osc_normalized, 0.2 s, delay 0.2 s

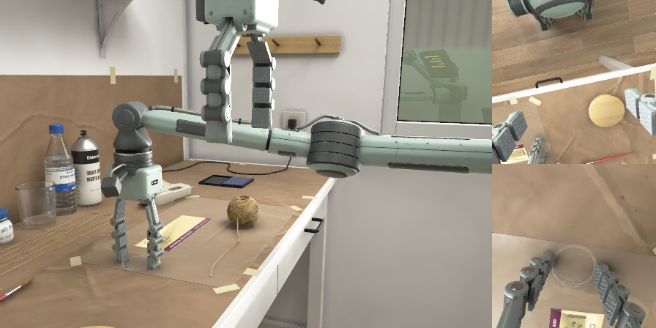R 747 -178 18, 0 0 -100, 100 -7 0, 55. L 481 3 268, 0 0 -100, 0 100 0, 116. Camera 319 438 330, 34 -92 -20, -94 -34 1

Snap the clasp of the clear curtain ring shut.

[-0.148, -0.013, 0.107, -0.001, 0.002, 0.138, 0.22, 0.000, 0.000, 0.000, 0.000, 0.000, 0.000, -1.00]
